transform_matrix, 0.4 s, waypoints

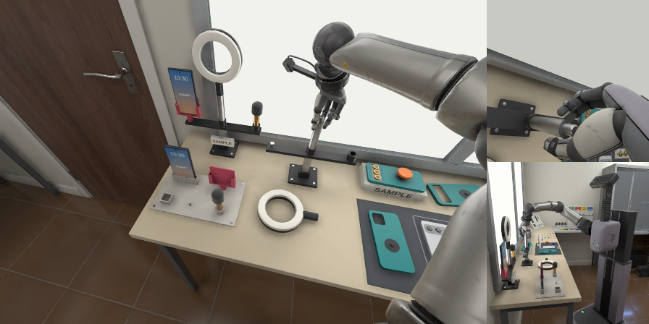R 532 -281 1011, -23 22 -95, 49 -82 -30, 29, tips 12 19 105, 20 59 105, 5 60 106, -8 34 54. Base. Head -10 48. Camera 129 -16 1361, 66 -12 -74, -17 -98 0
matrix: 0.845 0.485 -0.226 0.532 0.530 -0.820 0.219 -0.281 -0.079 -0.304 -0.949 1.011; gripper: 0.029; thumb: 0.012 0.019 0.105; index: 0.020 0.059 0.105; middle: 0.005 0.060 0.106; ring: -0.008 0.034 0.054
base: 0.000 0.000 0.000
head: -0.175 0.837

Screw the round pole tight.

matrix: 0.072 0.973 -0.219 0.531 0.923 -0.148 -0.356 -0.280 -0.379 -0.176 -0.909 1.010; thumb: 0.012 0.018 0.105; index: 0.020 0.060 0.106; middle: 0.006 0.060 0.106; ring: -0.008 0.034 0.055
head: -0.172 0.837
